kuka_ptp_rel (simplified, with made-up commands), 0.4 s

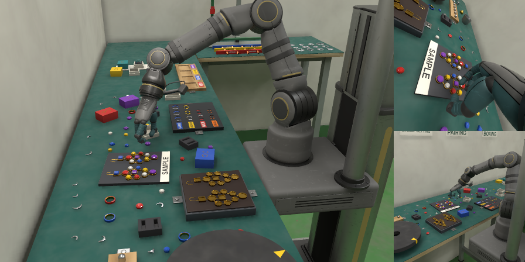R joints 65 24 64 108 15 44 -72, 474 27 48, -1 0 -100, 55 83 -1, 13, tips 14 21 90, 14 57 91, 5 37 62. Torso joints 395. Base. Camera 447 901 504, -11 -89 -45, -99 12 0

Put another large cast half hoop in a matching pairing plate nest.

PTP_REL {A1 -35.16, A2 6.87, A3 -20.20, A4 -17.16, A5 -14.34, A6 -6.10, A7 32.37}
GRIP(13.0)
